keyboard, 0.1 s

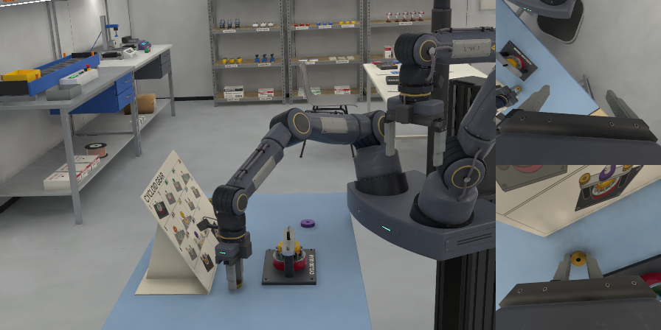R -70 759 1462, 1 100 0, 42 -1 91, 28. L 333 393 1299, 0 100 0, 65 0 -76, 110. Base. Camera 775, -1 29 96, 100 5 0

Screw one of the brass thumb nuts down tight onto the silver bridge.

R> r5 x10
